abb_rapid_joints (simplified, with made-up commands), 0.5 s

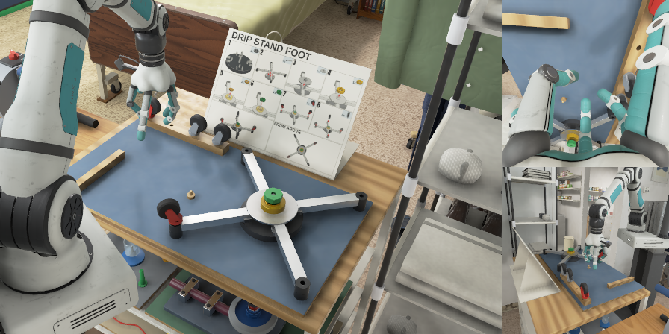R joints -44 33 94 -1 54 72, 470 394 149, -1 -3 -100, 89 -46 0, 43, tips 0 -29 147, 113 -37 129, 17 24 147, -17 24 147, -113 -37 129. Torso joints 696. Base. Camera -55 -645 908, 49 61 -62, 80 -60 5
MoveAbsJ [-44.0,33.5,93.8,-0.7,54.3,72.0], v10, fine, tool0;
g_MoveTo 42.8;
Set_thumb [0.0,-29.4,146.6];
Set_index [112.7,-36.6,129.4];
Set_middle [17.5,23.9,146.8];
Set_ring [-16.8,23.9,146.6];
Set_little [-112.6,-36.7,129.0];
Set_torso [695.7];
Set_base [0.0,0.0,0.0];

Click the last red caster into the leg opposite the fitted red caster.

MoveAbsJ [-48.3,53.3,61.0,0.0,65.5,36.6], v300, fine, tool0;
g_MoveTo 42.4;
Set_thumb [0.0,-28.9,146.7];
Set_index [113.3,-36.9,128.6];
Set_middle [16.8,23.7,146.2];
Set_ring [-16.1,23.4,146.1];
Set_little [-112.5,-36.5,129.5];
